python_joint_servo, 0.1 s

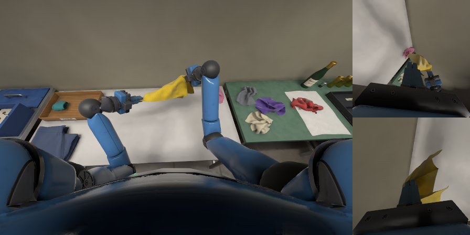R joints -10 28 113 16 -100 -100, 632 -54 378, 57 37 -73, -64 -34 -68, 2. L joints 21 5 139 51 -102 -115, 487 193 378, 63 -57 -53, 47 -26 84, 2. Torso joints 752. Base. Head 0 60. Camera 97 1 861, 50 0 -87, 0 -100 0
right.servo_j([-0.181, 0.497, 1.977, 0.273, -1.752, -1.753])
right.gripper.move(0.002)
left.servo_j([0.371, 0.095, 2.430, 0.889, -1.782, -2.004])
left.gripper.move(0.002)
torso.move(0.752)
base.move(0.000, 0.000, 0.000)
head.move(0.001, 1.048)

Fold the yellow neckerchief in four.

right.servo_j([-0.150, 0.472, 1.959, 0.333, -1.688, -1.682])
right.gripper.move(0.003)
left.servo_j([0.341, 0.109, 2.445, 0.848, -1.768, -1.947])
left.gripper.move(0.000)
